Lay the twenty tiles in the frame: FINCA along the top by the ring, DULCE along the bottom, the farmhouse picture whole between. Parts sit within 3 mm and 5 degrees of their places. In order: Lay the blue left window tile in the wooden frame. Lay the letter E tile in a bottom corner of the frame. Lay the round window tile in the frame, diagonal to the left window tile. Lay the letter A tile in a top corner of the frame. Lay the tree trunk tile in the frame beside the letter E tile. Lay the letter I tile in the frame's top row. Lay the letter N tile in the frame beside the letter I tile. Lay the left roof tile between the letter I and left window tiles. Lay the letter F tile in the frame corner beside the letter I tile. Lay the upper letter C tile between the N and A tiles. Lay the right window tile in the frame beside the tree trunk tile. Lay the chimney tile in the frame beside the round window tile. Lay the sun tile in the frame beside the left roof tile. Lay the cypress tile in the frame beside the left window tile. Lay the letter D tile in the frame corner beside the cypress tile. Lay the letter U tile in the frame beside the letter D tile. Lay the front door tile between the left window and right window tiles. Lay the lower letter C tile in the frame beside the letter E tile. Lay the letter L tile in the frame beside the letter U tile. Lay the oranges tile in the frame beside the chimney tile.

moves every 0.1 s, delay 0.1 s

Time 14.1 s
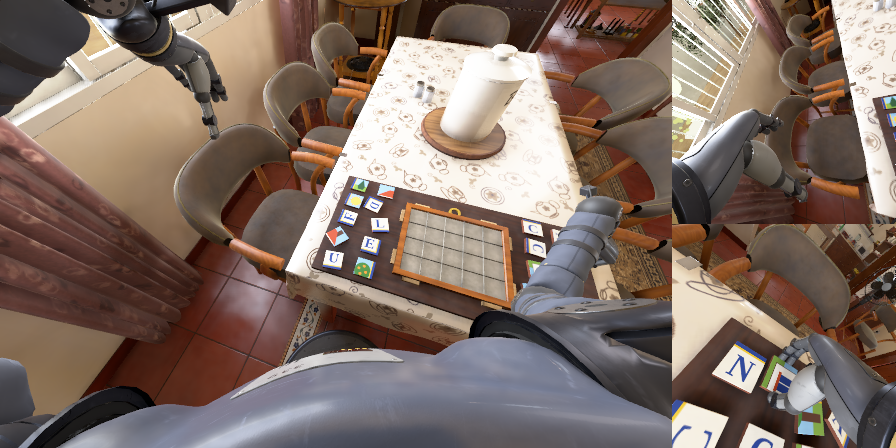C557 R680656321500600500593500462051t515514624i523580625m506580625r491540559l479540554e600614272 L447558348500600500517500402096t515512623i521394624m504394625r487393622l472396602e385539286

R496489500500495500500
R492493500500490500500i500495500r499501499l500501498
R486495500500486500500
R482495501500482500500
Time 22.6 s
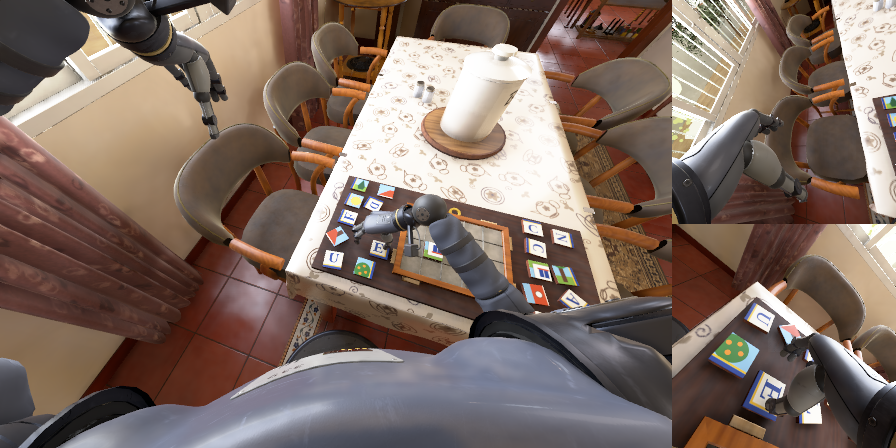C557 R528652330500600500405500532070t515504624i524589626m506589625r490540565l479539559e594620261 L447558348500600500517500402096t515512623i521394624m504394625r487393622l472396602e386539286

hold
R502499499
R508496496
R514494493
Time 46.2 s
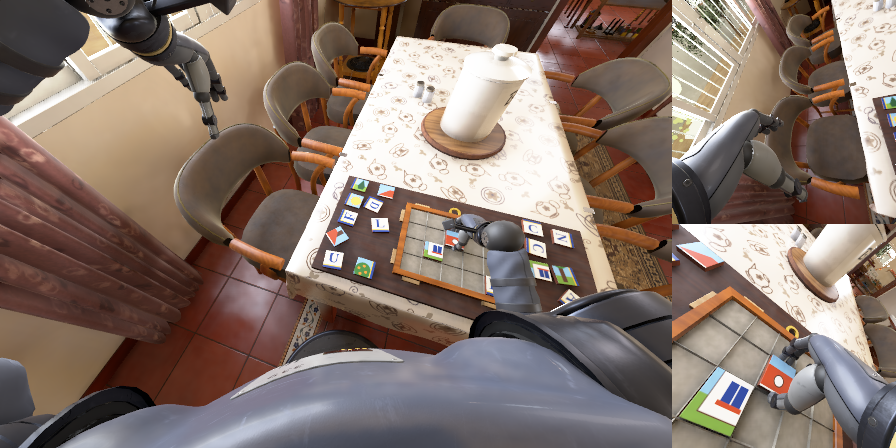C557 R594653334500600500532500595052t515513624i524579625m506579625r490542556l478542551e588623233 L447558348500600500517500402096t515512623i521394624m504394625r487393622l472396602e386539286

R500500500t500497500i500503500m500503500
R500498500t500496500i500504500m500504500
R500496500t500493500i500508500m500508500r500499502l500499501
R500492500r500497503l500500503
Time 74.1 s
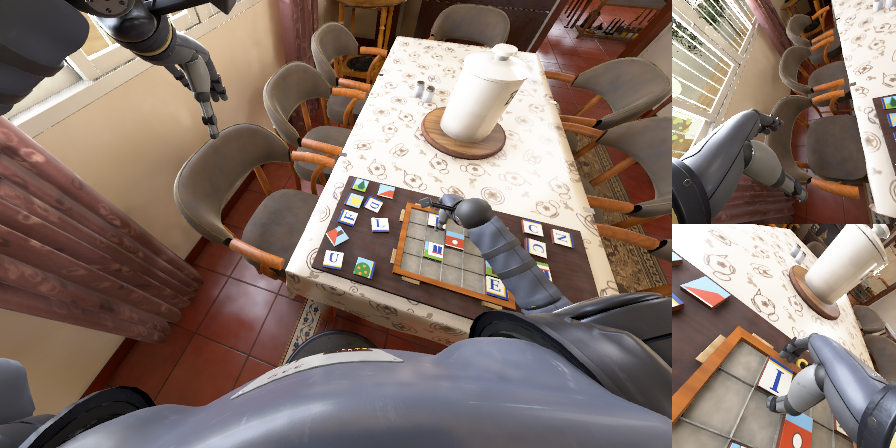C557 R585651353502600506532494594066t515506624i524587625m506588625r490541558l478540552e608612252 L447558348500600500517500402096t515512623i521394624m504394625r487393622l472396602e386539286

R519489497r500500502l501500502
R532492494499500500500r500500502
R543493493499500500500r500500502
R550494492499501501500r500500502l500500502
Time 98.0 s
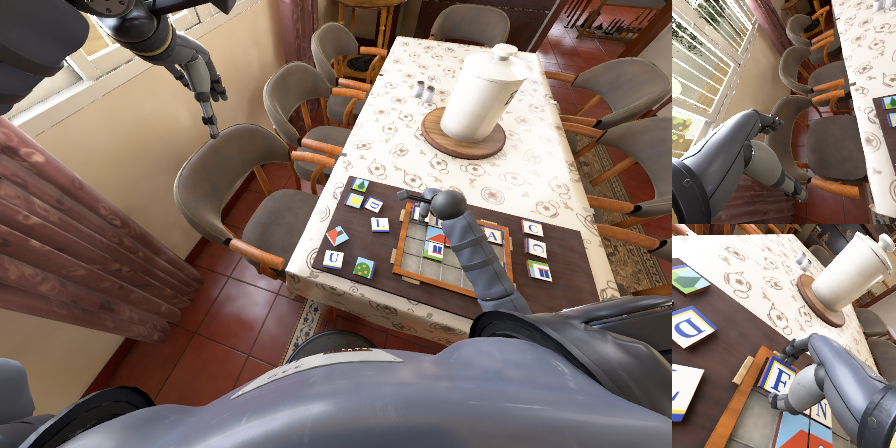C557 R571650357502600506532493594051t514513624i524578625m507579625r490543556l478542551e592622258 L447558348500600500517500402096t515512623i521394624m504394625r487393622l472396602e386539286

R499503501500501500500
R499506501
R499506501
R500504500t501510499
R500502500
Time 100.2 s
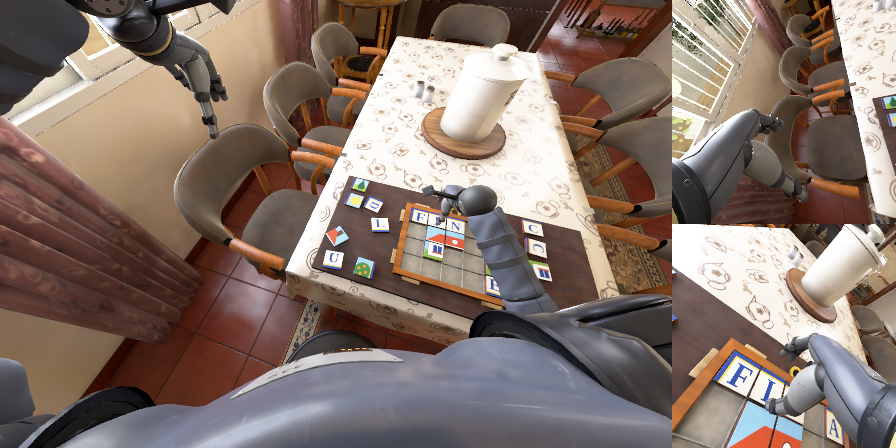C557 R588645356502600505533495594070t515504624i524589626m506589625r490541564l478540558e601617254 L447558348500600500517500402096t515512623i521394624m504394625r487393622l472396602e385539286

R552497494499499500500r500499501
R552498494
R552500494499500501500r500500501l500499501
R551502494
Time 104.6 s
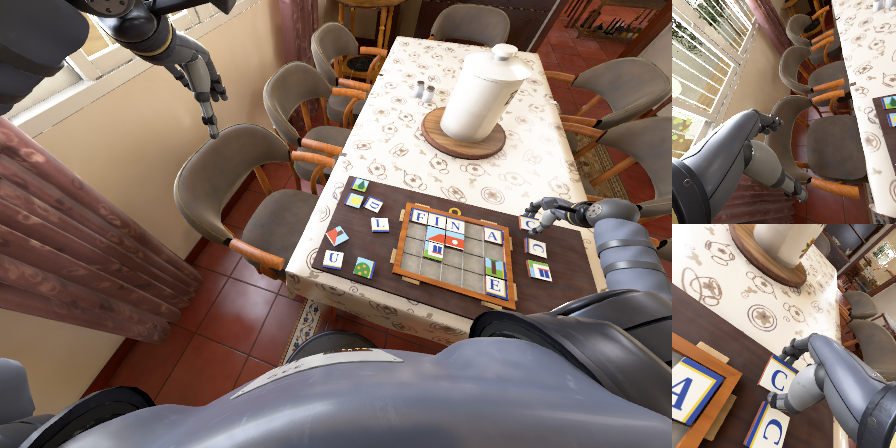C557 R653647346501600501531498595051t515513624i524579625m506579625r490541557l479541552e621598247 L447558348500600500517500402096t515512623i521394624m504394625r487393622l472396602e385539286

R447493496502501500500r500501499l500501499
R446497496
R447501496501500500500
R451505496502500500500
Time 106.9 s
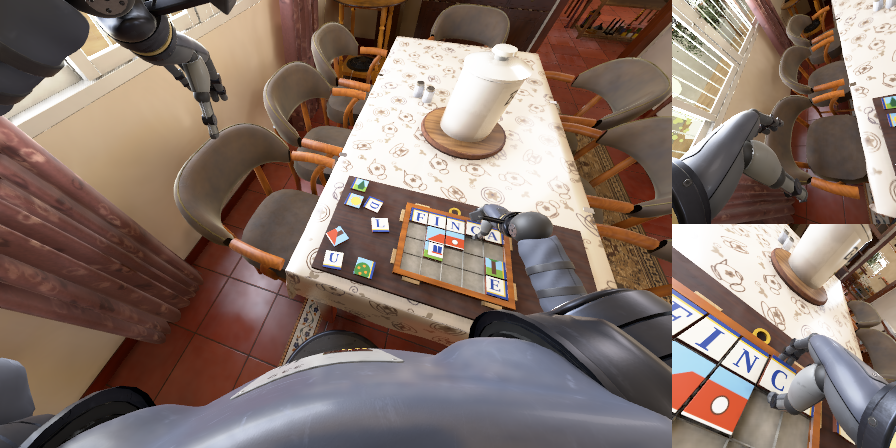C557 R613652343502600506531494595051t515513624i524579625m506579625r490542556l478542551e608611237 L447558348500600500517500402096t515512623i521394624m504394625r487393622l472396602e386539286

Rt500498500i500502500m500501500
Rt500497500i500503500m500503500
R500499500t500497500i500505500m500505500
R500496500t500493500i500508500m500510500r500499502l500499501
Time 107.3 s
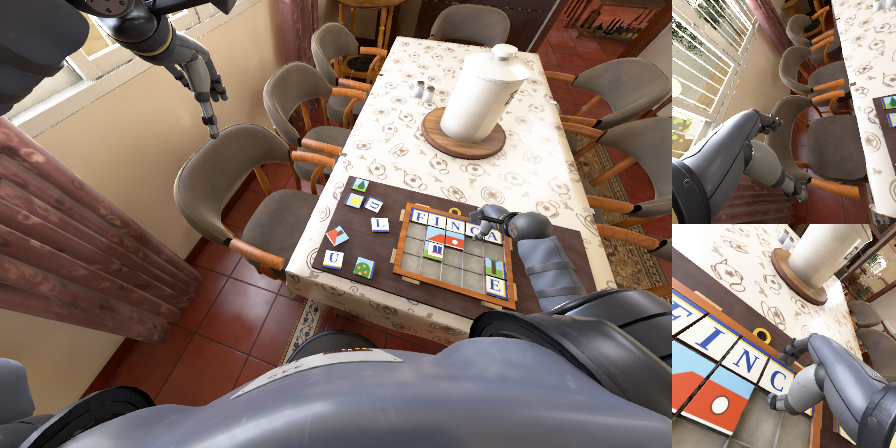C557 R613652343502600506531494595056t515511624i524581625m506581625r490542556l478542551e608611237 L447558348500600500517500402096t515512623i521394624m504394625r487393622l472396602e386539286

R500492500i500507500r500497503l501498505
R500489499m500505500r500498506l500499504
R503489497500504500500r500499504l501498504
R506491495500510500500r500500503l500499504
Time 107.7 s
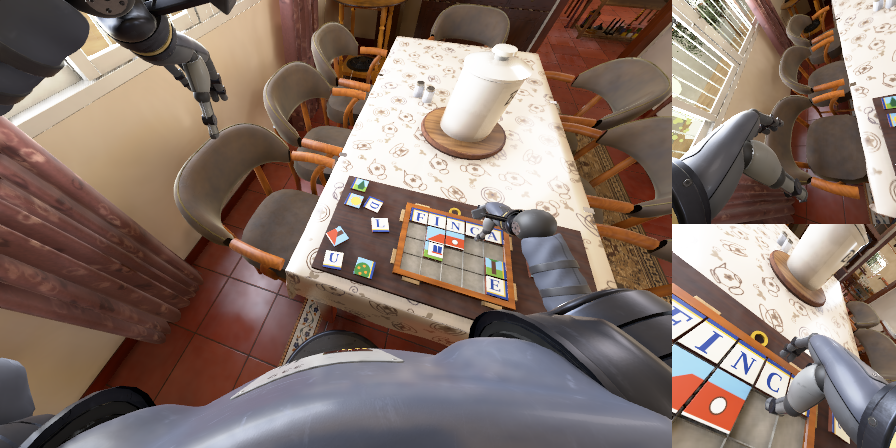C557 R613649343502600506531494595070t515504624i524589626m506589625r490540560l478540555e609610237 L447558348500600500517500402096t515512623i521394624m504394625r487393622l472396602e386539286

R509492491500514500500r500500502l501499504
R513493488499517500500r500500502
R515494486499518500500r500500502
R516495486499519500500r500500502l500500501
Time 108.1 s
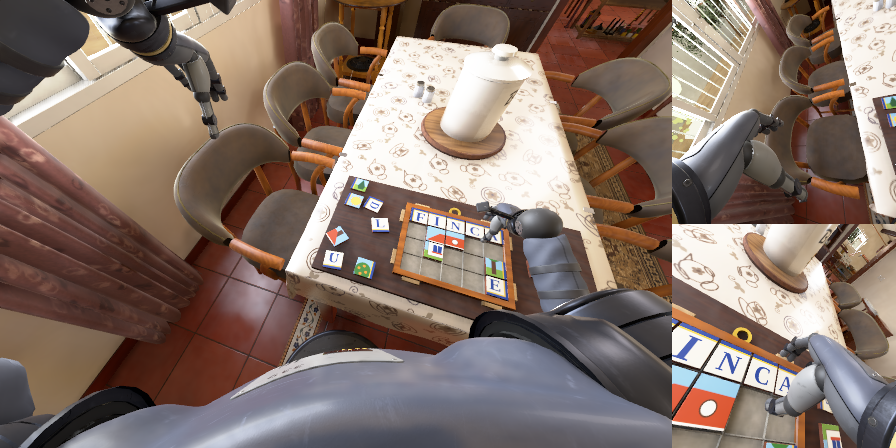C557 R618646339503600505551494586070t515504624i524589625m506589625r490540563l479539559e606613236 L447558348500600500517500402096t515512623i521394624m504394625r487393622l472396602e386539286

R517496485499519500500r500500502
R517496485499519501500r500500502
R517497485499518501500
R517498485499518500500
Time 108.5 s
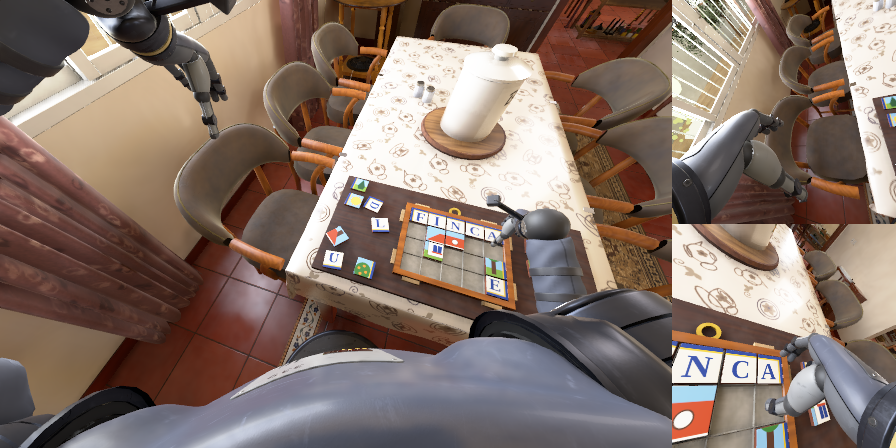C557 R624644333503600503571496571070t515504624i524589625m506589625r490540565l479539559e601616235 L447558348500600500517500402096t515512623i521394624m504394625r487393622l472396602e386539286

R517499485499518500500
R517500485499519500500
R517502486499519500500e495504503
R517503486500519500500e496503503
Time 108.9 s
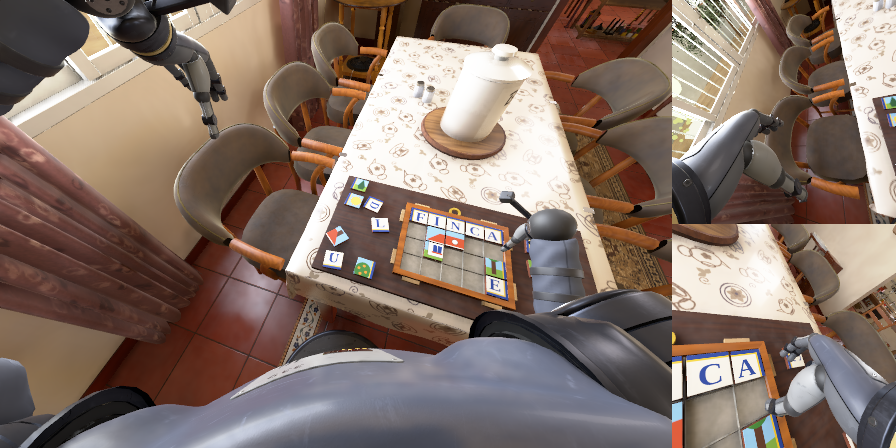C557 R632644326503600502589497546070t515504624i524589625m506589625r490540566l479539559e598619236 L447558348500600500517500402096t515512623i521394624m504394625r487393622l472396602e386539286

R517504485500518501500
R517505485499518501500
R517505485499518501500
R517506485500519500500
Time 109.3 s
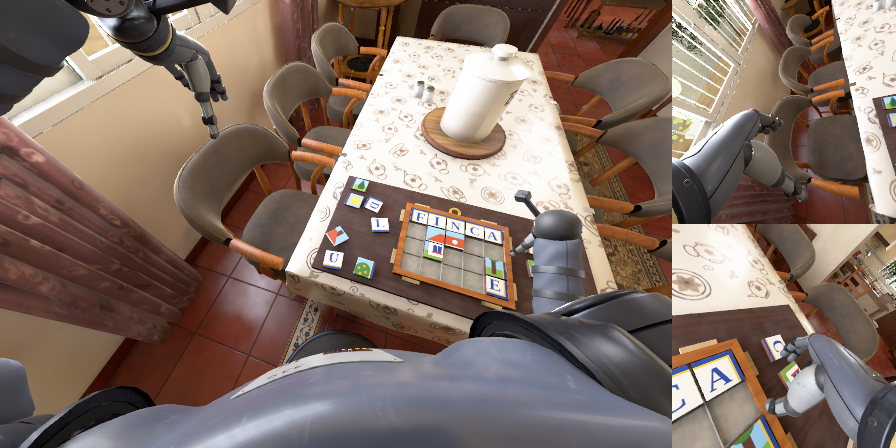C557 R639645319502600500598498520070t515504624i524589625m506589625r490540566l479539559e596620238 L447558348500600500517500402096t515512623i521394624m504394625r487393622l472396602e386539286

R517508484500519500500
R516508485499518501500
R515508486499518501500
R514508488500518500500
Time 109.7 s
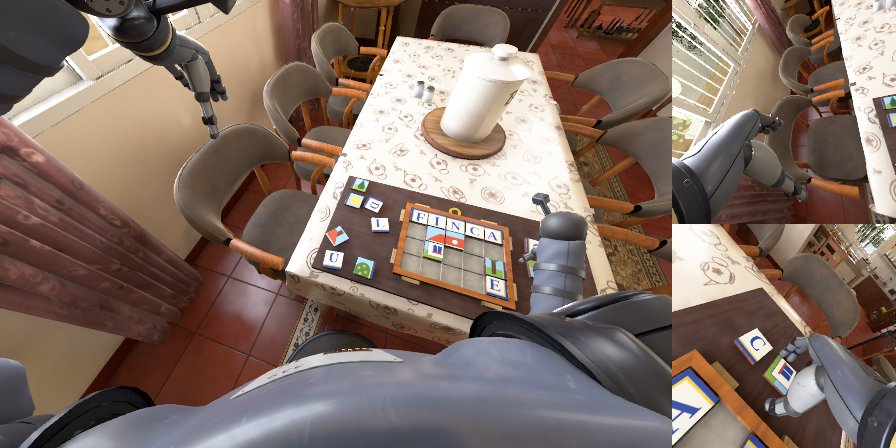C557 R646649313500600500600500492070t515504624i524589625m506589625r490540566l479539559e593622241 L447558348500600500517500402096t515512623i521394624m504394625r487393622l472396602e386539286

R510507491500514500500
R507505494500510500500
R503503497500505500500
R501502499
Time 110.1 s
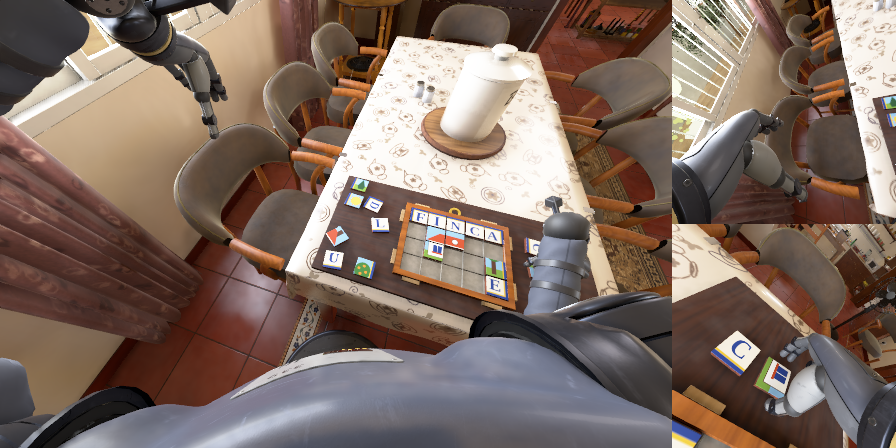C557 R650651310500600500597500475070t515504624i524589625m506589625r490540566l479539559e592623245 L447558348500600500517500402096t515512623i521394624m504394625r487393622l472396602e386539286

hold
hold
hold
R500504501t500505500i500495500m500495500e502499499
R500508501
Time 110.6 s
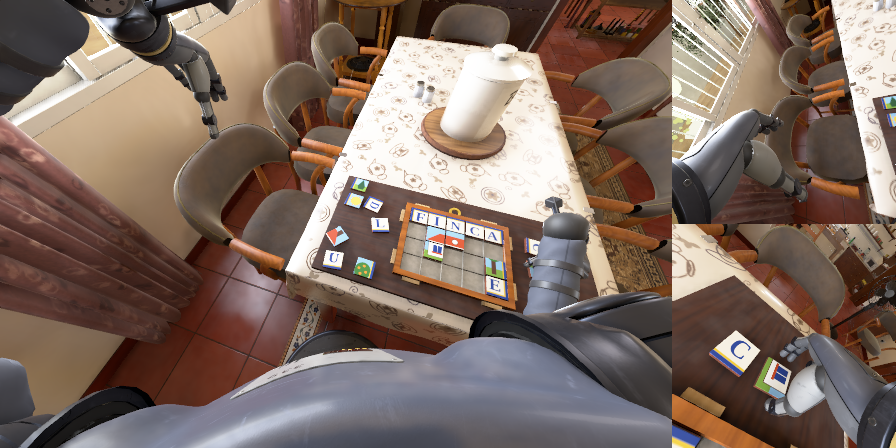C557 R651652309500600500596500473070t515504624i524589625m506589625r490540566l479539559e592623245 L447558348500600500517500402096t515512623i521394624m504394625r487393622l472396602e386539286

R500509500t500505500m500495500
R500508500t500505500i500495500m500495500
Rt500505500i500495500m500495500
R500501500t500505500i500495500m500495500
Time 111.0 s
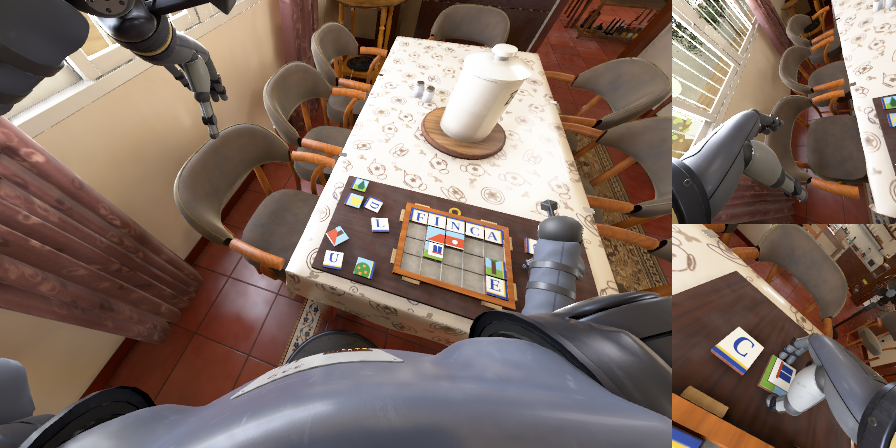C557 R651655310500600500596500473058t515510624i524583626m506583626r490540566l479539559e591623245 L447558348500600500517500402096t515512623i521394624m504394625r487393622l472396602e386539286

Rt500504500i500495500m500495500
Rt500499500i500495500m500498500
Rt500504500i499499500m500498499
Rt500509500i499498500m500497499r500501498l500501498
Rt500512499m500497499r500500497l501500497
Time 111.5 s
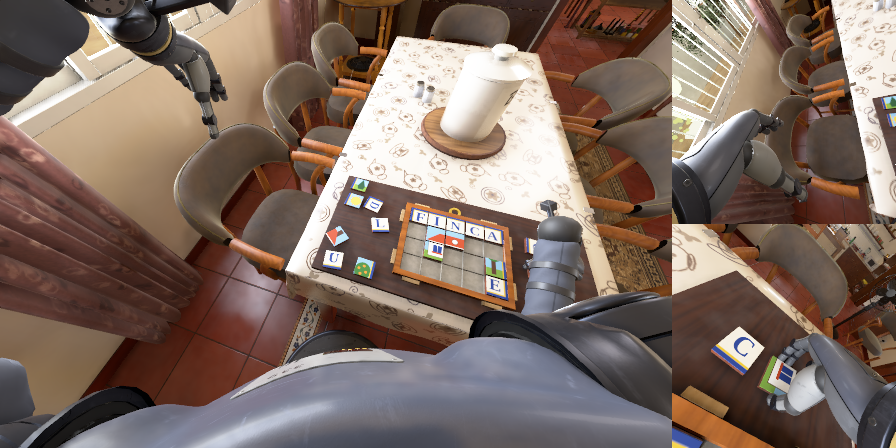C557 R651655310500600500596500473053t515511624i524579626m506579625r490540566l479539559e591623245 L447558348500600500517500402096t515512623i521394624m504394625r487393622l472396602e386539286

Ri500495499m500496499l501501497
Rm500495499r500500497l501501497
Ri500494499m500494499r500500497l501500498
Rl500500498
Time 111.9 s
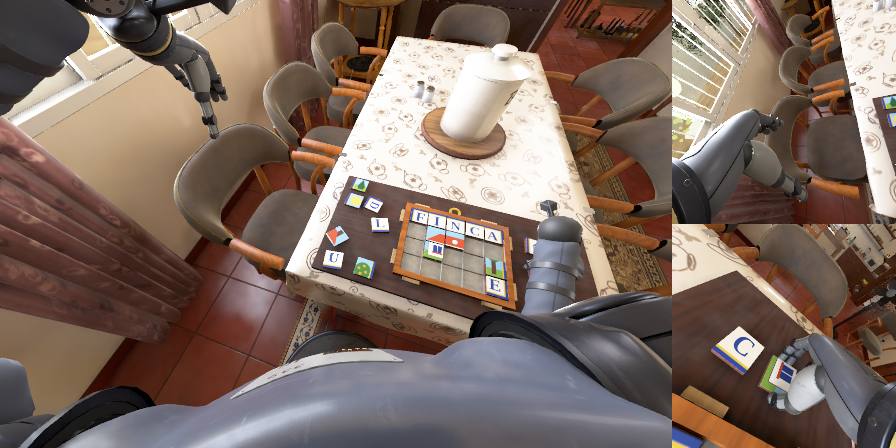C557 R651656310500600500596500473051t515513624i524579625m506579625r490540563l479540556e591623244 L447558348500600500517500402096t515512623i521394624m504394625r487393622l472396602e386539286

Rt501510499r500500497l500500498
R500499500
R500494500r500501497l500501498
R499489500500499500500
R498489500500495500500
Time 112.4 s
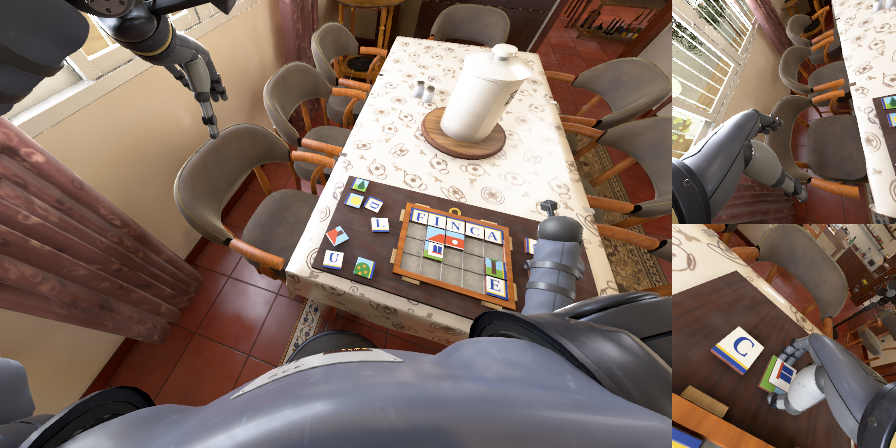C557 R650655310500600500596500473051t515513624i524579625m506579625r490540559l479540553e591623245 L447558348500600500517500402096t515512623i521394624m504394625r487393622l472396602e385539286

R496493500500491501500r499501498l500501498
R494495500500486501500
R492495501500482501500
R490496501500480501500r500502499e505494478
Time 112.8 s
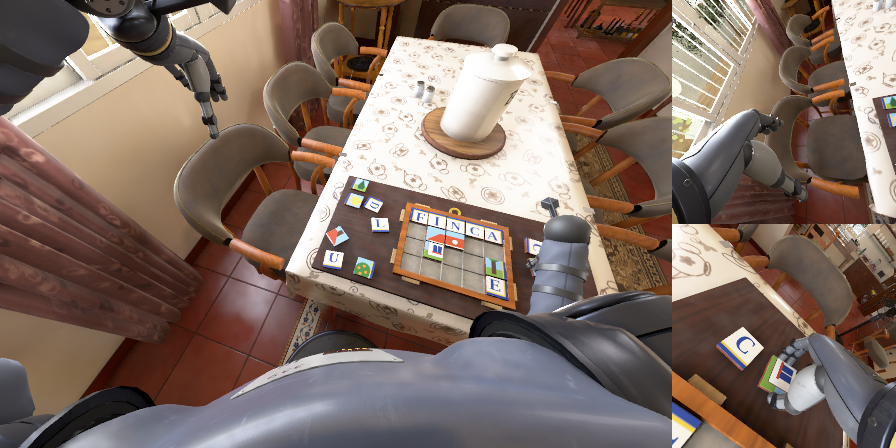C557 R649651310499600500599501486051t515513624i524579625m506579625r490541556l478542551e592622241 L447558348500600500517500402096t515512623i521394624m504394625r487393622l472396602e386539286

R489495501500480500500
R489495501500480500500
R489496501500480501500
R489496501500480501500
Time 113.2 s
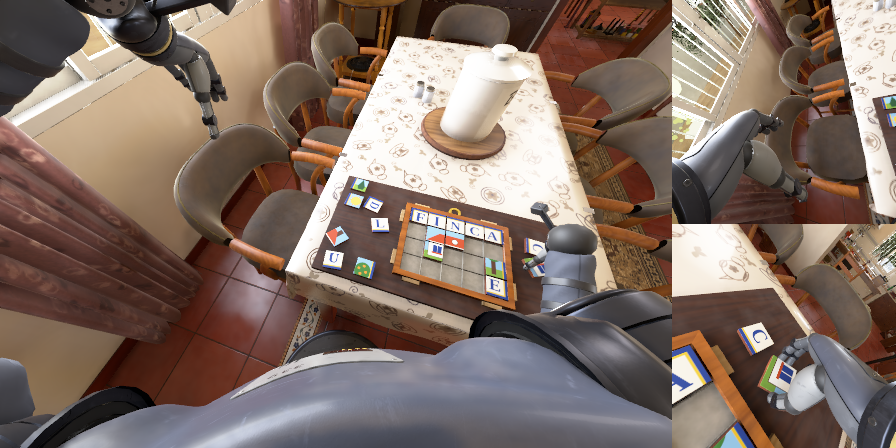C557 R645649310499600499599501515051t515513624i524579625m506579625r490543556l478542551e594620232 L447558348500600500517500402096t515512623i521394624m504394625r487393622l472396602e386539286

R489495501500481501500
R490495501500481501500
R490496502500480501500
R489497502500480501500e510488484
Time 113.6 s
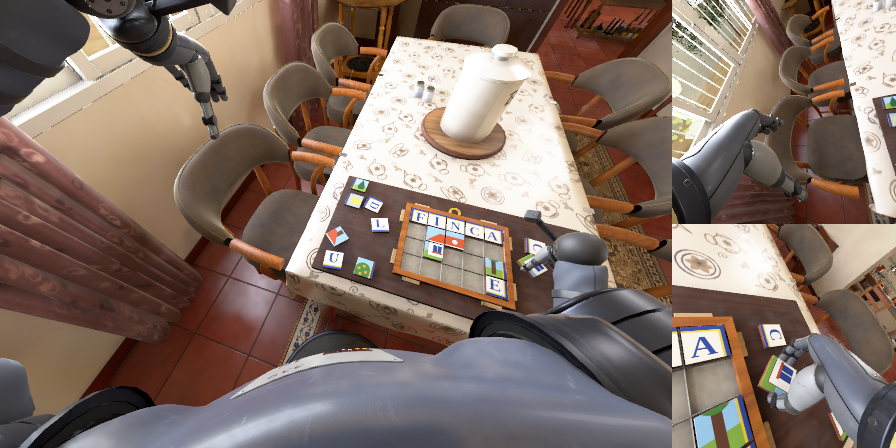C557 R640648311498600498590503543051t515513624i524579625m506579625r490543556l478542551e596617225 L447558348500600500517500402096t515512623i521394624m504394625r487393622l472396602e385539286

R489496501500481501500
R489496501500481501500
R489497501500480501500
R490497501500480500500
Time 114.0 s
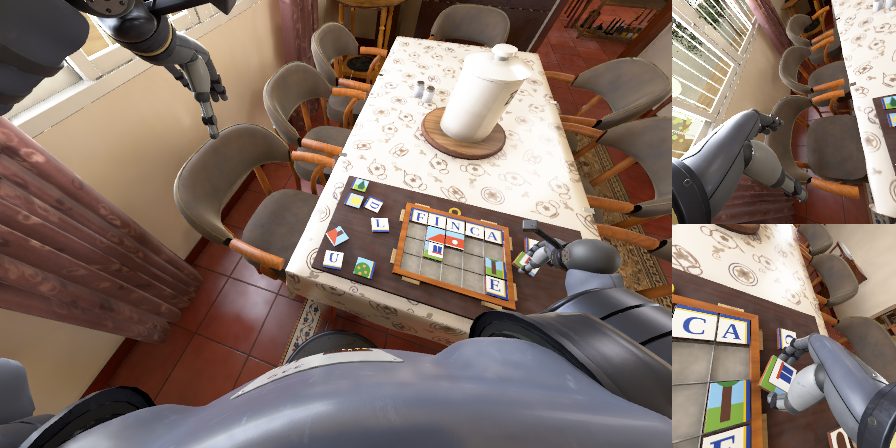C557 R635646311497600497574504567051t515513624i524579625m506579625r490543556l478542551e600612219 L447558348500600500517500402096t515512623i521394624m504394625r487393622l472396602e385539286

R490498501500481500500
R489498502500481501500
R489498502499480501500
R489498501499480501500
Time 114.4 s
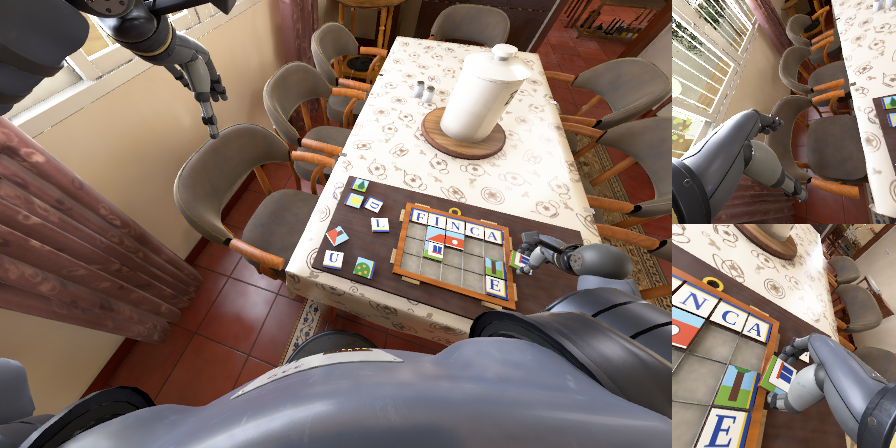C557 R631645312498600496551504586051t515513624i524579625m506579625r490543556l478542551e604606215 L447558348500600500517500402096t515512623i521394624m504394625r487393622l472396602e386539286

R489499501500481500500
R489499501500481500500
R489499501499480501500
R489499501499480501500
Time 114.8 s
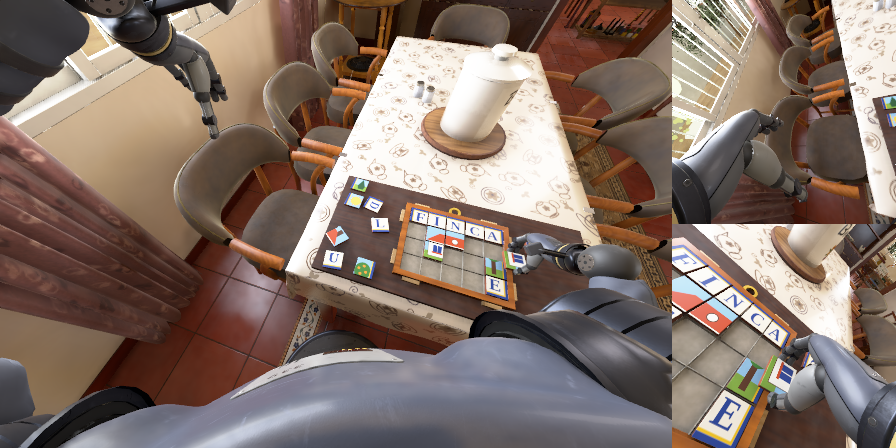C557 R626645313499600495528505596051t515513624i524579625m506579625r490543556l478542551e609600213 L447558348500600500517500402096t515512623i521394624m504394625r487393622l472396602e385539286

R489500502500481500500
R489500501500481500500
R489500501499481500500
R489500501499480500500
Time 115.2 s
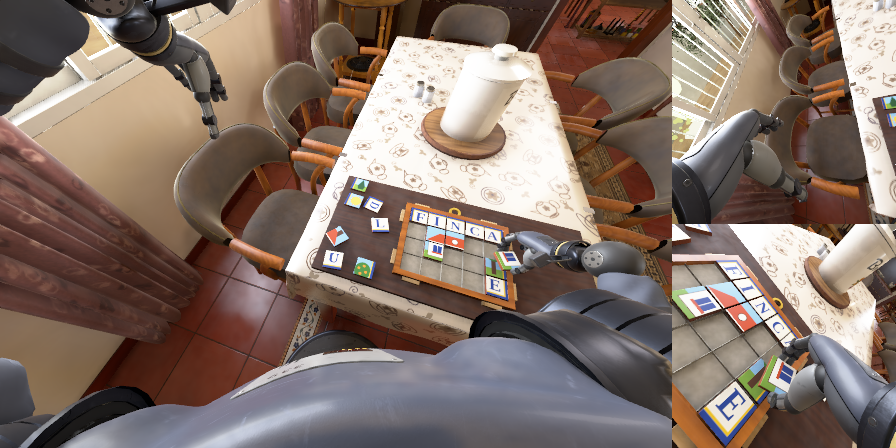C557 R621645313501600494495506600051t515513624i524579625m506579625r490543556l478542551e614595214 L447558348500600500517500402096t515512623i521394624m504394625r487393622l472396602e385539286

R489501501499480500500
R489501501499481500500
R489501501499481500500
R489502501499480500500
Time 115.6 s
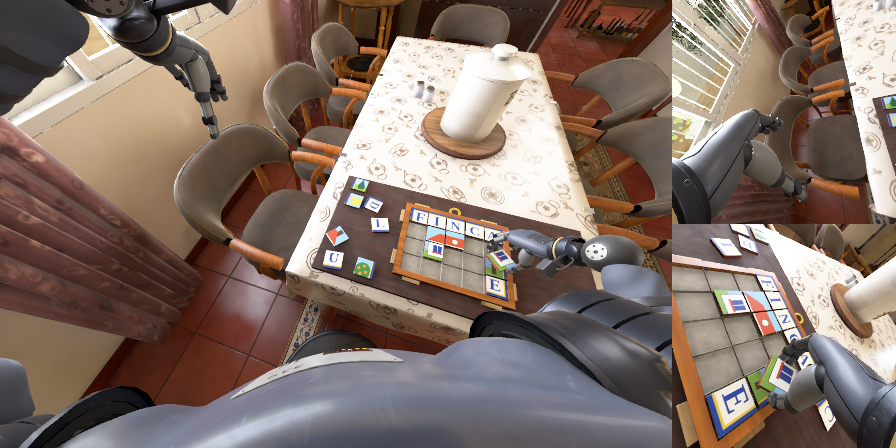C557 R616645314503600493467508594051t515513624i524579625m506579625r490543556l478542551e619590217 L447558348500600500517500402096t515512623i521394624m504394625r487393622l472396602e385539286

R489502502500480500500
R489502502500481500500
R488502501499481500500
R488501501499480500500
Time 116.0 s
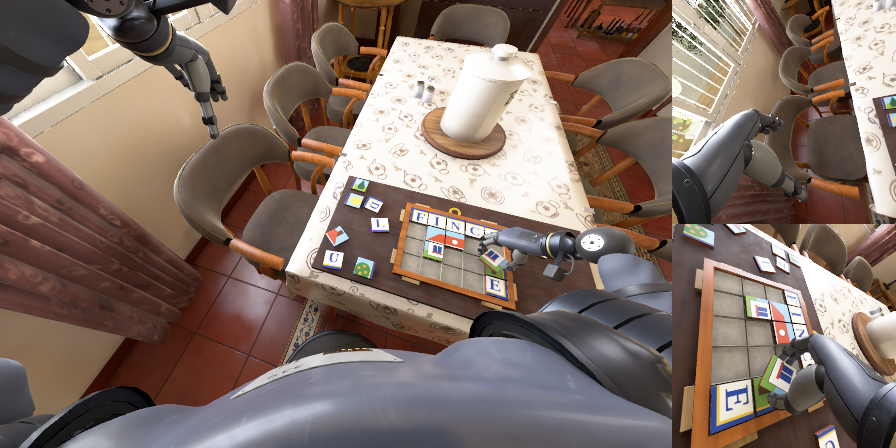C557 R612646314505600493441509580051t515513624i524579625m506579625r490543556l478542551e623588222 L447558348500600500517500402096t515512623i521394624m504394625r487393622l472396602e385539286

R489502501500480500500
R489503501500481500500
R489502501500481499500
R490502501500481499500
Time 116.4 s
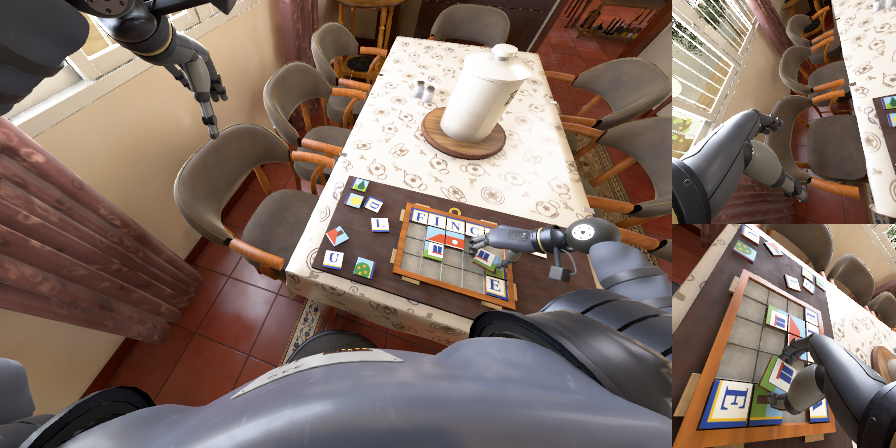C557 R607647315508600494420509560051t515513624i524579625m506579625r490543556l478542551e626586228 L447558348500600500517500402096t515512623i521394624m504394625r487393622l472396602e386539286

R491503500499481500500e508492517
R493502501499485500500
R496501500500490500500
R498502500500495500500
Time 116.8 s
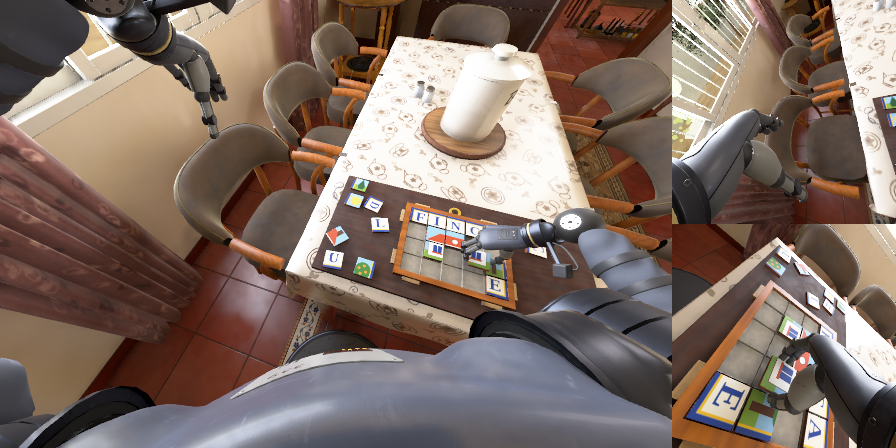C557 R603648315510599496408511537051t515513624i524579625m506579625r490543556l478542551e629583235 L447558348500600500517500402096t515512623i521394624m504394625r487393622l472396602e386539286

R499503500500498500500
hold
hold
hold
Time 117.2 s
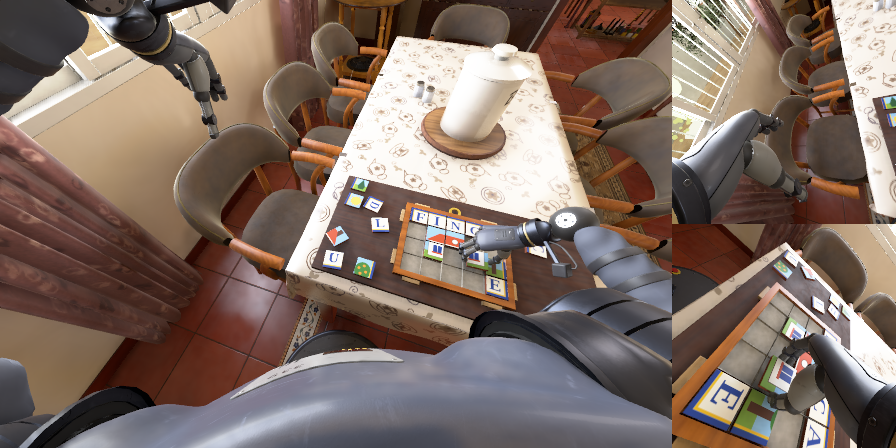C557 R603649315510599496406511532051t515513624i524579625m506579625r490543556l478542551e629583236 L447558348500600500517500402096t515512623i521394624m504394625r487393622l472396602e386539286

R499503499
R499506498
R499506499
R500505499
R500503500
